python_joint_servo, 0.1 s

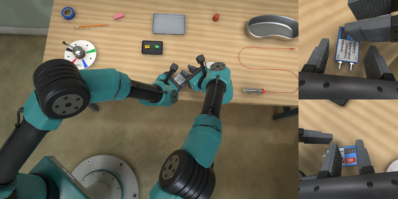R joints -9 68 53 40 53 83, 808 23 72, 13 80 -59, 99 -15 0, 28. L joints -17 57 92 41 -28 132, 761 37 46, 81 -12 -57, -15 -99 1, 64. Camera 445 -83 946, 18 16 -97, 66 -75 0
right.servo_j([-0.161, 1.182, 0.920, 0.704, 0.924, 1.456])
right.gripper.move(0.028)
left.servo_j([-0.292, 0.998, 1.613, 0.713, -0.492, 2.305])
left.gripper.move(0.064)

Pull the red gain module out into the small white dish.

right.servo_j([-0.155, 1.198, 0.924, 0.711, 0.914, 1.437])
left.servo_j([-0.288, 1.023, 1.602, 0.702, -0.506, 2.307])
left.gripper.move(0.056)
